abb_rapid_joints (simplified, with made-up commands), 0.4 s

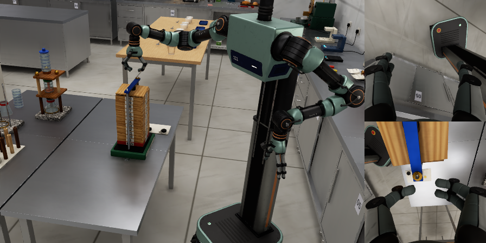R joints 18 62 89 62 -107 39, 454 -547 434, 0 0 -100, 77 -64 0, 35, tips 0 -27 130, 12 26 130, -12 25 131. L joints -59 23 137 12 -77 92, 126 284 206, 0 0 -100, -27 -96 0, 126, tips 0 75 145, 12 -74 147, -12 -74 147. Torso joints 891. Base. Camera 1168 1213 1085, -45 -77 -45, -87 49 4
T_ROB_R: MoveAbsJ [18.0,61.9,89.3,61.6,-107.5,39.0], v10, fine, tool0;
T_ROB_R: g_MoveTo 35.0;
T_ROB_R: Set_thumb [0.0,-26.7,129.8];
T_ROB_R: Set_index [11.5,25.6,130.4];
T_ROB_R: Set_middle [-11.5,25.2,130.9];
T_ROB_L: MoveAbsJ [-58.6,23.4,137.4,12.2,-77.0,91.7], v10, fine, tool0;
T_ROB_L: g_MoveTo 126.1;
T_ROB_L: Set_thumb [0.0,75.1,145.4];
T_ROB_L: Set_index [11.5,-74.1,146.5];
T_ROB_L: Set_middle [-11.5,-74.1,146.5];
Set_torso [890.8];
Set_base [0.0,0.0,0.0];

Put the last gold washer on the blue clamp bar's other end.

T_ROB_R: MoveAbsJ [18.3,61.6,89.1,61.2,-107.8,38.8], v60, fine, tool0;
T_ROB_R: g_MoveTo 35.5;
T_ROB_R: Set_thumb [0.0,-26.6,129.8];
T_ROB_R: Set_index [11.5,25.5,130.8];
T_ROB_R: Set_middle [-11.5,25.1,130.8];
T_ROB_L: MoveAbsJ [-58.7,23.2,137.4,12.0,-77.0,91.6], v300, fine, tool0;
Set_base [-42.9,-61.8,5.2];
